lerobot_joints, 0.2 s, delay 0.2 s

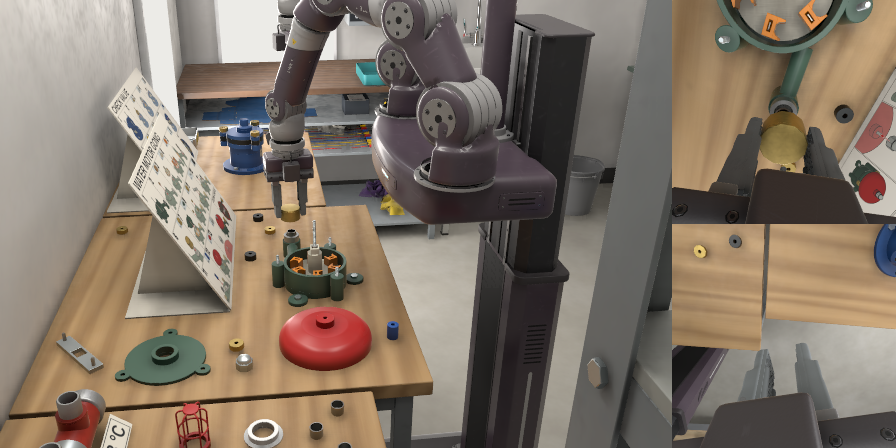R joints 44 0 20 114 0 46 -60, 283 -406 1163, 0 -1 -100, 27 -96 1, 23. L joints -49 32 33 89 0 26 147, 317 -109 969, 0 1 -100, 99 12 0, 41. Torso joints 829. Base. Camera 367 1178 1545, -10 -90 -43, -99 12 -1
{"right_j1.pos": 44.0, "right_j2.pos": 0.1, "right_j3.pos": 19.7, "right_j4.pos": 113.7, "right_j5.pos": -0.3, "right_j6.pos": 46.0, "right_j7.pos": -59.6, "right_grip.pos": 25, "left_j1.pos": -49.4, "left_j2.pos": 32.3, "left_j3.pos": 33.2, "left_j4.pos": 88.7, "left_j5.pos": -0.4, "left_j6.pos": 26.2, "left_j7.pos": 146.8, "left_grip.pos": 43, "t1.pos": 829.2, "forward.pos": 0.0, "left.pos": 0.0, "turn_left.pos": 0.0}

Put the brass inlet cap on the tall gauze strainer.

{"right_j1.pos": 44.0, "right_j2.pos": 0.1, "right_j3.pos": 19.7, "right_j4.pos": 113.7, "right_j5.pos": -0.3, "right_j6.pos": 46.0, "right_j7.pos": -59.6, "right_grip.pos": 25, "left_j1.pos": -49.2, "left_j2.pos": 38.0, "left_j3.pos": 34.6, "left_j4.pos": 85.4, "left_j5.pos": -0.5, "left_j6.pos": 22.2, "left_j7.pos": 146.8, "left_grip.pos": 33, "t1.pos": 829.2, "forward.pos": -0.1, "left.pos": 0.0, "turn_left.pos": 0.0}
